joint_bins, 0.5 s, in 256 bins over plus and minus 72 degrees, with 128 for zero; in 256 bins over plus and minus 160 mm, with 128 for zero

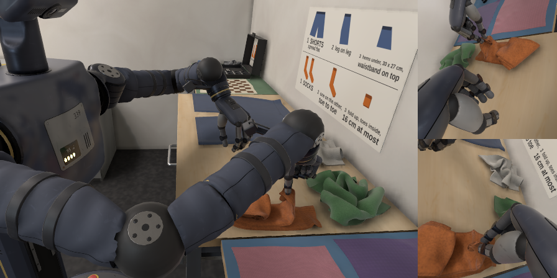R joints 81 6 -65 63 83 -72 -21, 610 89 233, 0 0 -100, 28 96 0, 0, tips 15 39 125, 16 54 126, 6 45 63, -10 43 56, -22 42 51. L joints 61 69 -45 130 77 -76 26, 450 226 255, 0 -1 -100, -86 51 -1, 20, tips 15 -29 124, 21 -64 125, 4 -65 125, -13 -65 121, -27 -67 109. Torso joints 602. Base. Camera 511 -482 624, -16 88 -45, 98 19 4

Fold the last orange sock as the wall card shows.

124 135 130 145 131 124 127 0 128 128 128 128 128 128 128 128 128 128 128 128 128 128 128 128 128 128 128 128 128 128 55 128 128 128 128 128 128 128 128 128 128 128 128 128 128 128 128 128 128 128
